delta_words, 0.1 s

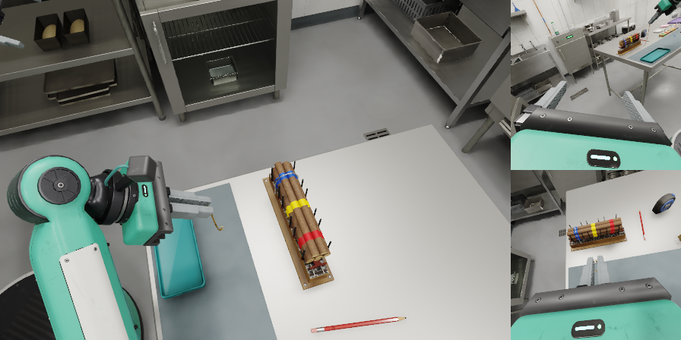R -93 459 228, 70 67 23, 28 3 -96, 7. L -546 441 709, 95 25 -18, -27 41 -87, 110. Camera 1518, -2 84 54, 100 3 0

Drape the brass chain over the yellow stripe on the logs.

R up 9 tipnear 1 ccw 3 tipright 2 close 7 L right 0 tipaway 0
